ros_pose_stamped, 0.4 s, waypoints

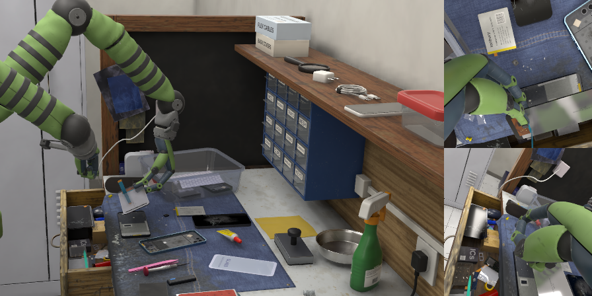R 263 441 123, -7 16 -98, -41 89 18, 0, tips 35 91 109, 29 118 144, 5 30 68. L 305 598 93, -33 -72 -61, -37 -50 78, 0, tips 15 -34 146, 23 -48 144, 6 -48 144. Camera 1388 -748 759, -49 81 -30, 85 53 3
right_pose: {position: {x: 0.2634, y: 0.4406, z: 0.1229}, orientation: {x: 0.215, y: -0.973, z: -0.087, w: 0.019}}
right_gripper: {position: 0.0000}
right_thumb: {thumb_x: 0.0349, thumb_y: 0.0914, thumb_z: 0.1085}
right_index: {index_x: 0.0293, index_y: 0.1184, index_z: 0.1440}
right_middle: {middle_x: 0.0054, middle_y: 0.0302, middle_z: 0.0680}
left_pose: {position: {x: 0.3052, y: 0.5981, z: 0.0934}, orientation: {x: 0.863, y: -0.248, z: -0.067, w: 0.435}}
left_gripper: {position: 0.0000}
left_thumb: {thumb_x: 0.0147, thumb_y: -0.0336, thumb_z: 0.1462}
left_index: {index_x: 0.0232, index_y: -0.0476, index_z: 0.1438}
left_middle: {middle_x: 0.0057, middle_y: -0.0480, middle_z: 0.1436}

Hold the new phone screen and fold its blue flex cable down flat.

right_pose: {position: {x: 0.2634, y: 0.4407, z: 0.1229}, orientation: {x: 0.215, y: -0.973, z: -0.087, w: 0.018}}
right_thumb: {thumb_x: 0.0348, thumb_y: 0.0914, thumb_z: 0.1085}
right_middle: {middle_x: 0.0055, middle_y: 0.0303, middle_z: 0.0677}
left_pose: {position: {x: 0.3075, y: 0.5982, z: 0.0934}, orientation: {x: 0.861, y: -0.257, z: -0.070, w: 0.432}}
left_thumb: {thumb_x: 0.0160, thumb_y: -0.0475, thumb_z: 0.1451}
left_index: {index_x: 0.0210, index_y: -0.0382, index_z: 0.1396}
left_middle: {middle_x: 0.0055, middle_y: -0.0427, middle_z: 0.1414}
